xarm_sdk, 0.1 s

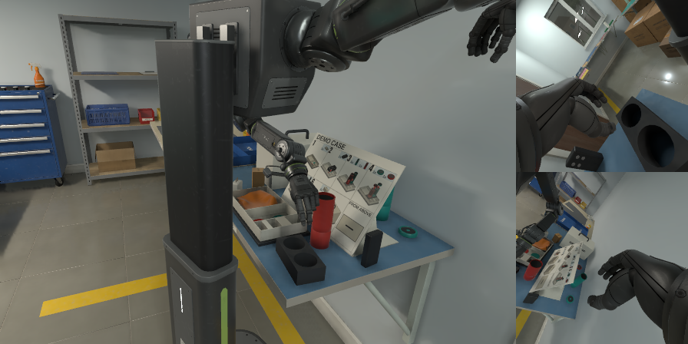R 302 -402 1367, 11 16 -98, 53 83 20, 40, tips 12 13 104, 18 66 105, 3 66 106, -10 66 103, -24 68 92. L 133 -134 942, -2 -32 -95, 55 79 -28, 37, tips 13 -15 104, 20 -64 105, 5 -65 105, -9 -34 56, -18 -33 50. Base. Camera -456 -608 1357, 62 70 -36, 75 -66 3
right.set_servo_cartesian([301.9, -402.3, 1366.9, 168.5, 0.4, 147.5])
right.set_gripper_position(426)
right.move_thumb(12.4, 12.9, 104.3)
right.move_index(17.5, 65.9, 105.4)
right.move_middle(3.5, 65.8, 105.5)
right.move_ring(-10.1, 66.4, 102.6)
right.move_little(-23.5, 67.7, 92.0)
left.set_servo_cartesian([132.8, -134.3, 942.3, -163.3, 9.2, 148.1])
left.set_gripper_position(391)
left.move_thumb(12.7, -14.6, 104.1)
left.move_index(19.8, -64.2, 105.2)
left.move_middle(5.0, -64.6, 104.8)
left.move_ring(-8.6, -33.8, 55.7)
left.move_little(-18.3, -32.7, 50.3)
base.move(0.0, 0.0, 0.0)

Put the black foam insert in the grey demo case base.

right.set_servo_cartesian([301.6, -402.3, 1366.9, 168.5, 0.4, 147.5])
right.set_gripper_position(427)
right.move_thumb(12.3, 12.7, 104.2)
right.move_index(17.5, 66.0, 105.4)
right.move_middle(3.5, 66.4, 105.3)
right.move_little(-23.5, 67.8, 91.9)
left.set_servo_cartesian([123.2, -133.9, 902.3, -173.2, 4.2, 152.4])
left.set_gripper_position(404)
left.move_thumb(12.7, -13.6, 104.1)
left.move_index(19.8, -64.1, 105.4)
left.move_middle(4.9, -65.0, 104.8)
left.move_ring(-8.7, -33.9, 55.8)
left.move_little(-18.1, -32.7, 50.5)
base.move(-0.2, 0.3, 0.0)
